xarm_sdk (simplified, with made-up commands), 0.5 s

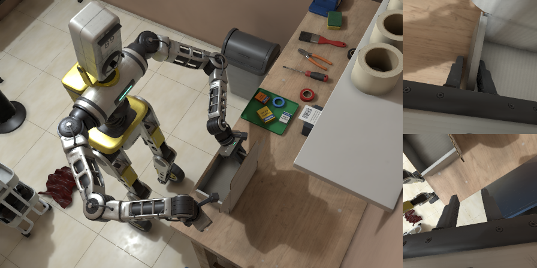R 567 -229 221, 9 24 -97, 94 -35 0, 40. L 536 114 27, 57 0 -82, 0 -100 0, 24. Base. Camera 901 -566 1560, -33 39 -86, 85 52 -9
right.set_servo_cartesian([567.5, -228.7, 220.6, -179.9, -15.0, 69.7])
right.set_gripper_position(307)
left.set_servo_cartesian([535.5, 113.9, 27.2, 180.0, -34.7, -0.1])
left.set_gripper_position(184)
base.move(0.0, 0.0, 0.0)

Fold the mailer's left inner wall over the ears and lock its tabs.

right.set_servo_cartesian([567.6, -228.6, 220.0, -179.8, -15.0, 69.7])
left.set_servo_cartesian([528.3, 116.2, 73.4, 180.0, -34.9, -0.1])
base.move(0.1, 0.0, 0.0)
